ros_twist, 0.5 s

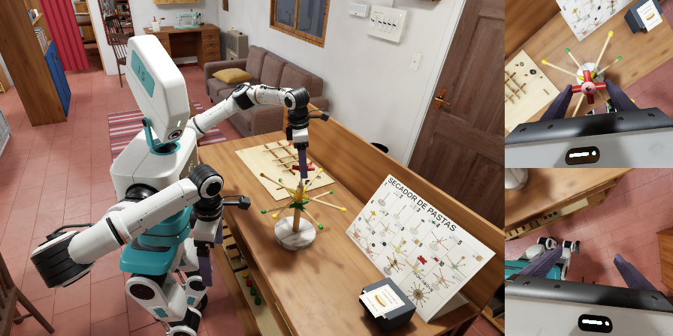R 295 -327 290, 0 0 -100, 0 -100 0, 128. L 538 62 344, 18 1 -98, 3 -100 -1, 80. Base. Camera 449 -853 949, -8 82 -56, 99 11 1

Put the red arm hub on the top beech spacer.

right_twist: {linear: {x: 0.000, y: 0.000, z: 0.000}, angular: {x: 0.00, y: 0.00, z: 0.00}}
right_gripper: {position: 0.128}
left_twist: {linear: {x: -0.004, y: 0.003, z: -0.083}, angular: {x: 0.00, y: 0.00, z: -0.02}}
left_gripper: {position: 0.070}
cmd_vel: {linear: {x: 0.000, y: 0.000}, angular: {z: 0.000}}
